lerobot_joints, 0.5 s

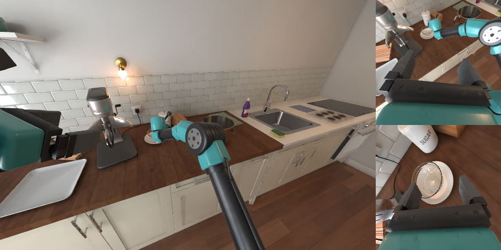R joints -21 55 74 -91 35 -64, 883 -4 154, 79 -12 -60, -37 -87 -32, 84. L joints -53 -29 132 -59 40 -143, 323 170 487, 84 -36 -40, -48 -84 -25, 94. Camera 59 -19 618, 86 -18 -48, -21 -98 0
{"right_j1.pos": -20.8, "right_j2.pos": 55.5, "right_j3.pos": 74.5, "right_j4.pos": -90.7, "right_j5.pos": 35.5, "right_j6.pos": -63.7, "right_grip.pos": 89, "left_j1.pos": -53.2, "left_j2.pos": -29.1, "left_j3.pos": 132.0, "left_j4.pos": -58.7, "left_j5.pos": 40.1, "left_j6.pos": -143.4, "left_grip.pos": 100}

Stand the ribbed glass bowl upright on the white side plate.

{"right_j1.pos": -22.4, "right_j2.pos": 51.1, "right_j3.pos": 79.1, "right_j4.pos": -89.5, "right_j5.pos": 36.7, "right_j6.pos": -63.7, "right_grip.pos": 100, "left_j1.pos": -53.2, "left_j2.pos": -29.1, "left_j3.pos": 132.0, "left_j4.pos": -58.8, "left_j5.pos": 40.2, "left_j6.pos": -143.4, "left_grip.pos": 100}
